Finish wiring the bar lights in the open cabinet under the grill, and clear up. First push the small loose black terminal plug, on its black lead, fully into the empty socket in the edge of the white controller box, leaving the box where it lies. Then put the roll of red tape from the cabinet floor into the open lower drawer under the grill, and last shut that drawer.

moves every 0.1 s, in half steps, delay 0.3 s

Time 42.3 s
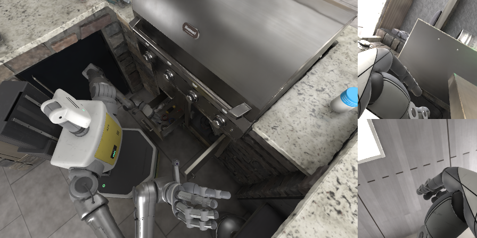C565 R517606248590458490457414474104t509490633i525612635m507613635r489613631e455692187 L454789381573564477464565567011t515468634i517430635m506453580r489456571e343733450

L449552465494490503500e472516463
L449574479501492513500e475512466
L452578487502494517500e476510468
L468566494504492513500
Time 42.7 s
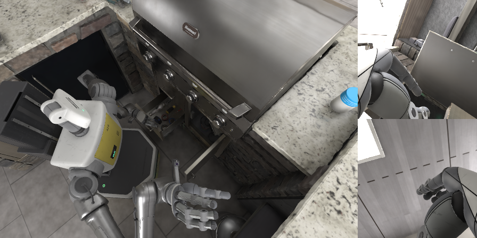C565 R517606248590458490457414474104t509490633i525612635m507613635r489613631e455692187 L446788370583552479468575558011t515468634i517430635m506453580r489456571e334737440

L487546504504490504500
L505518509503490497500
L521494511503492492500
L525490515505492490500
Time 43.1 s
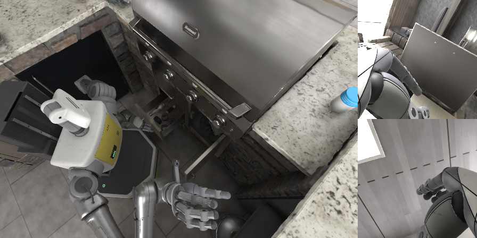C565 R517606248590458490457414474104t509490633i525612635m507613635r489613631e455692187 L437804368579559485458571557010t515468634i517430635m506453580r489456571e329740432

L526496520506492492500
L537498529509490489500
L549498539513488488500
L556498546516488488500
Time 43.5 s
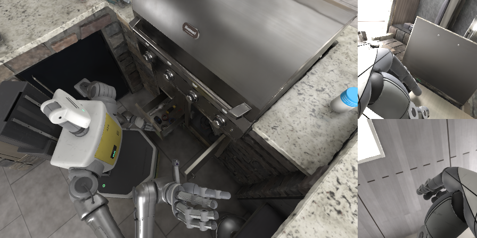C565 R517606248590458490457414474104t509490633i525612635m507613635r489613631e455692187 L441804371583555492458571556009t516467634i517430635m506453580r489456571e328744428

L556498546516488488500
L556498546516490488500
L556498546517492489500t500502501e524530494
L555500545517492492500e527530494
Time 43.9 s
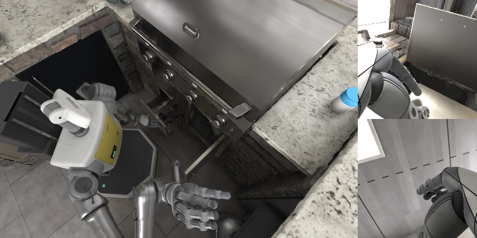C565 R517606248590458490457414474104t509490633i525612635m507613635r489613631e455692187 L452804380587548504459569560009t516467634i517430635m506453580r489456571e329749423

L555500545516492494500e527530491
L556498546516492494500t500503500e529530493
L556498546514492495500
L556498546516494496500t500504500
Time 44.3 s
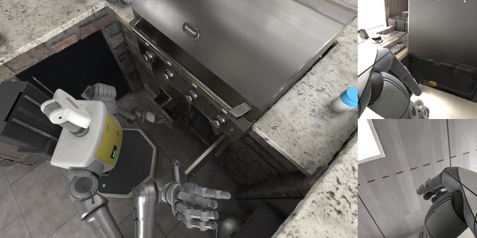C565 R517606248590458490457414474104t509490633i525612635m507613635r489613631e455692187 L464804390590541515460564565009t516467634i517430635m506453580r489456571e334756421

L555498545514494498500t499504501
L549498542511494498500
L541500536510494499500
L530498527507496499500t499504501
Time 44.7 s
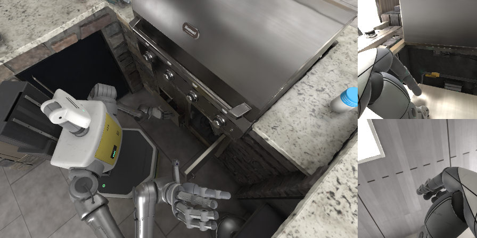C565 R517606248590458490457414474104t509490633i525612635m507613635r489613631e455692187 L477803401590535524459558570009t516467634i517430635m506453580r489456571e341762421

L522498518504496499500
L511500509t499504501
L503500503
Lt500499500
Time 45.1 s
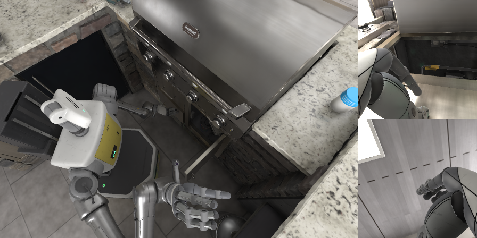C565 R517606248590458490457414474104t509490633i525612635m507613635r489613631e455692187 L485803408590533529457554572010t516468634i517430635m506453580r489456571e348767420

Lt501497499
L500498500
L503498503
L505498506
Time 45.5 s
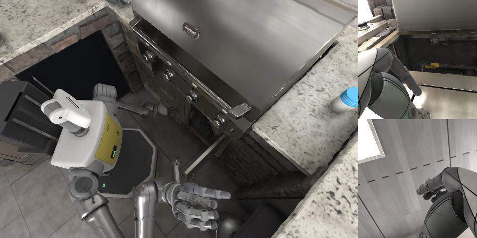C565 R517606248590458490457414474104t509490633i525612635m507613635r489613631e455692187 L486803409590533530456554572012t515470635i517430635m506453580r489456571e349768420

L507500507
L507500507
L507498507
L510498508
L500498500
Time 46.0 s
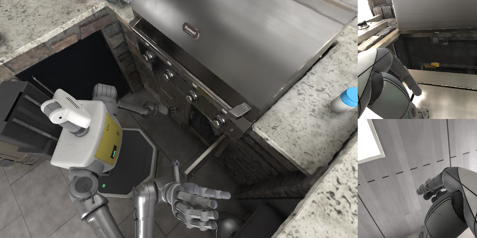C565 R517606248590458490457414474104t509490633i525612635m507613635r489613631e455692187 L487803410590532530456554572010t515468634i517430635m506453580r489456571e350768420

hold
Lt500502501
L500498500
hold
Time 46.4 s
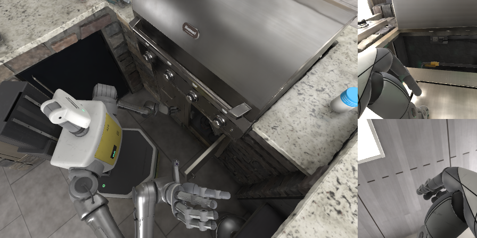C565 R517606248590458490457414474104t509490633i525612635m507613635r489613631e454692187 L487803410589533531456554572009t516467634i517430635m506453580r489456571e350768420

hold
L488494490t500503500i500499500
L474488478t499508500i500495500
L462482467t499509500i500492500
L454478461t498510500i499489500
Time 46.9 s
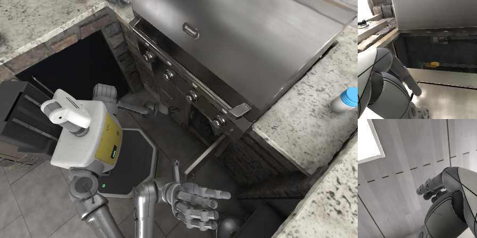C565 R517606248590458490457414474104t509490633i525612635m507613635r489613631e455692187 L487803410590533530456554572010t515468634i517430635m506453580r489456571e350768420

L456478464501500499500t498509500i499489500
L465482470t499507500
L474488478i500496500
L481492485
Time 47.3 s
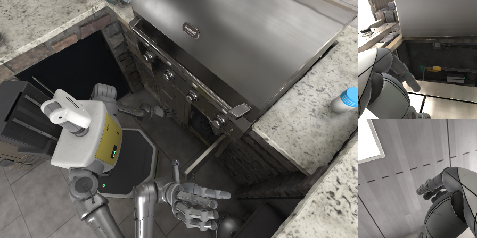C565 R517606248590458490457414474104t509490633i525612635m507613635r489613631e455692187 L478799402589533531456554572026t514479634i516420635m506453580r489456571e342766415

L490496492
hold
hold
hold
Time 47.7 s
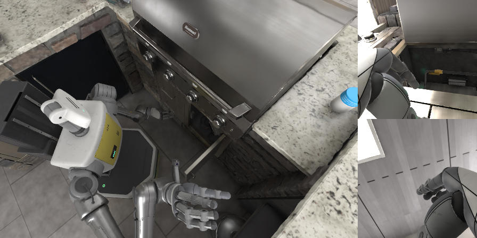C565 R517606248590458490457414474104t509490633i525612635m507613635r489613631e455692187 L473797398590532531456553572034t513484634i516415635m506453580r489456571e336763410

hold
hold
hold
hold
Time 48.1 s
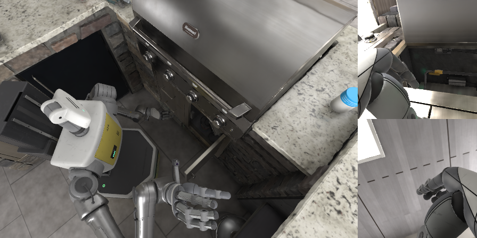C565 R517606248590458490457414474104t509490633i525612635m507613635r489613631e455692187 L473797398590532531456553572034t513484634i516414635m506453580r489456571e336763410

hold
hold
hold
hold
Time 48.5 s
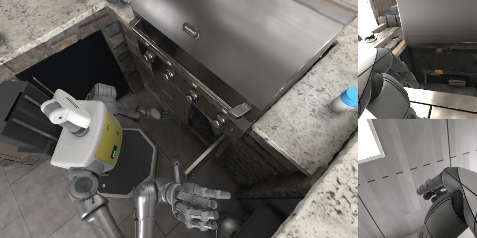C565 R517606248590458490457414474104t509490633i525612635m507613635r489613631e455692187 L473797398590532531456553572034t513484634i516414635m506453580r489456571e336763410

hold
hold
hold
hold
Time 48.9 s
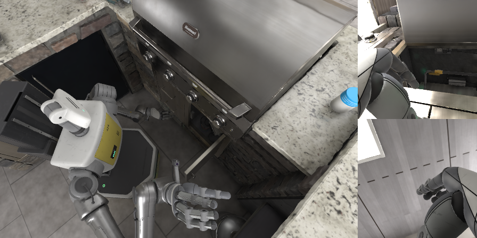C565 R517606248590458490457414474104t509490633i525612635m507613635r489613631e455692187 L473797398590532531456553572034t513484634i516414635m506453580r489456571e336763410

done
